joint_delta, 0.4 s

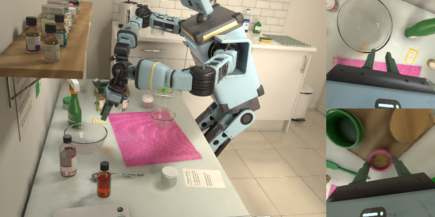R joints 130 25 -121 97 97 -63 -76, 510 -127 54, -1 0 -100, -59 -81 1, 66. L joints 113 58 -88 90 75 -71 37, 617 387 122, 34 2 -94, 6 -100 1, 30. Torso joints 376. Base. Camera 648 1533 714, -21 -88 -43, -98 18 10

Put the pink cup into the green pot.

R545503529478554449462497 L502500501500501498499500 T498 B500500500
